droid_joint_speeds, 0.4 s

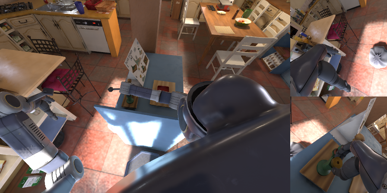R joints 40 41 -81 77 6 -73 73, 564 -216 991, -1 0 -100, 85 -53 -1, 27, tips 15 26 124, 24 68 125, 6 68 125, -10 42 56, -22 42 51. L joints 0 37 -1 101 0 -101 1, 545 190 1208, 0 0 -100, -100 0 0, 96, tips 15 12 123, 21 -106 124, 4 -106 125, -13 -107 122, -28 -104 102. Torso joints 813. Base. Head -36 56. Camera 93 -42 1662, 46 -33 -83, -58 -81 0

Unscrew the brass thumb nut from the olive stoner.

[-0.12, -0.27, 0.45, 0.01, -0.27, -0.02, -0.29, 0.87, 0.000, 0.000, 0.000, 0.000, 0.000, 0.000, 0.000, 0.000, 0.000, 0.000, 0.000, 0.000, 0.000, 0.000, 0.000, 0.00, 0.00, 0.00, 0.01, 0.00, 0.00, -0.01, 0.00, 0.000, 0.000, 0.000, 0.000, 0.000, 0.000, 0.000, 0.000, 0.000, 0.000, 0.000, 0.000, 0.000, 0.000, 0.000, -0.001, 0.000, -0.001, 0.001, 0.00, 0.00]
